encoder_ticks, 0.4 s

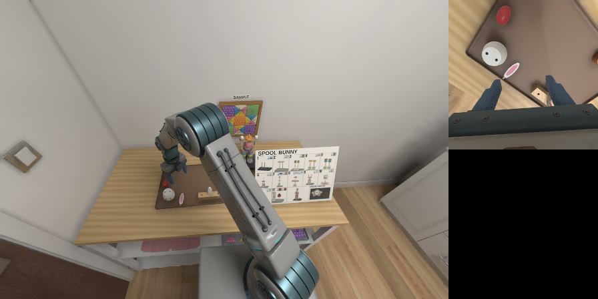R joints -37 43 1 91 -1 48 -9, 497 342 910, -3 -2 -100, 74 -67 -1, 74. Torso joints 547. Base. Camera 5 145 1562, 71 -5 -70, -7 -100 0
1622,2535,2058,3088,2038,2592,1946,74,547,0,0,2048

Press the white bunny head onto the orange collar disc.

1536,2606,2052,3048,2043,2543,2053,74,547,0,0,2048
